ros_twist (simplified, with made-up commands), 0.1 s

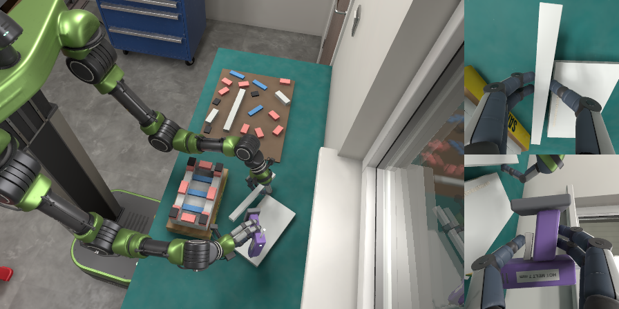R 708 -56 175, 64 75 -16, 10 12 99, 48, tips 0 -34 145, 12 32 147, -12 29 147. L 682 153 69, 0 0 -100, 91 -42 0, 20, tips 0 19 145, 12 -17 146, -12 -17 146. Base. Camera 751 -481 1302, -15 52 -84, 96 28 1

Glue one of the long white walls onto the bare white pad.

right_twist: {linear: {x: 0.000, y: 0.000, z: 0.000}, angular: {x: 0.00, y: 0.00, z: 0.00}}
right_gripper: {position: 0.033}
right_thumb: {thumb_x: 0.000, thumb_y: 0.000, thumb_z: 0.000}
right_index: {index_x: 0.000, index_y: 0.000, index_z: 0.000}
right_middle: {middle_x: 0.000, middle_y: 0.000, middle_z: 0.000}
left_twist: {linear: {x: 0.000, y: 0.000, z: 0.000}, angular: {x: 0.00, y: 0.00, z: 0.00}}
left_gripper: {position: 0.005}
left_thumb: {thumb_x: 0.000, thumb_y: 0.000, thumb_z: 0.000}
left_index: {index_x: 0.000, index_y: 0.000, index_z: 0.000}
left_middle: {middle_x: 0.000, middle_y: 0.000, middle_z: 0.000}
cmd_vel: {linear: {x: 0.034, y: -0.251}, angular: {z: 0.12}}
